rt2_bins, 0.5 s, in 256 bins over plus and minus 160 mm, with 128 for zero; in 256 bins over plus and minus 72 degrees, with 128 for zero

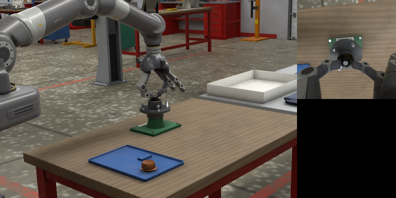R 805 -89 136, 0 0 -100, 93 -37 0, 26, tips 0 -26 158, 30 124 158, 0 23 160, -30 124 157. Base. Camera -849 -1024 599, 84 49 -24, 50 -87 -4

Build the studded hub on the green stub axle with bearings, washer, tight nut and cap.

0 128 130 128 128 128 230 212 128 128 128 128 128 128 128 128 128 128 128 128 128 128 128
